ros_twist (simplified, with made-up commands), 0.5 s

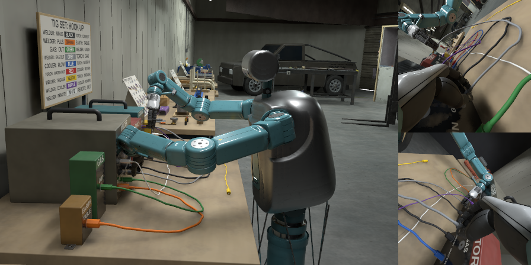R 602 -131 994, 12 0 -99, 0 100 0, 10, tips 14 33 125, 24 58 126, 7 60 125. L 630 111 855, 20 -22 -95, 10 97 -21, 8, tips 16 -37 124, 25 -60 125, 5 -60 125. Base. Camera 338 1536 1324, 3 -98 -21, -100 -4 3

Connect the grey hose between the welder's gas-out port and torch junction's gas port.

right_twist: {linear: {x: -0.001, y: 0.000, z: 0.001}, angular: {x: -0.01, y: 0.01, z: 0.00}}
right_gripper: {position: 0.000}
right_thumb: {thumb_x: 0.000, thumb_y: 0.000, thumb_z: 0.000}
right_index: {index_x: 0.000, index_y: 0.000, index_z: 0.000}
right_middle: {middle_x: 0.000, middle_y: 0.000, middle_z: 0.000}
left_twist: {linear: {x: 0.003, y: -0.003, z: 0.002}, angular: {x: 0.00, y: 0.00, z: 0.00}}
left_gripper: {position: 0.000}
left_thumb: {thumb_x: -0.001, thumb_y: 0.002, thumb_z: 0.003}
left_index: {index_x: -0.001, index_y: 0.003, index_z: -0.001}
left_middle: {middle_x: 0.000, middle_y: 0.000, middle_z: 0.000}
cmd_vel: {linear: {x: 0.000, y: 0.000}, angular: {z: 0.000}}
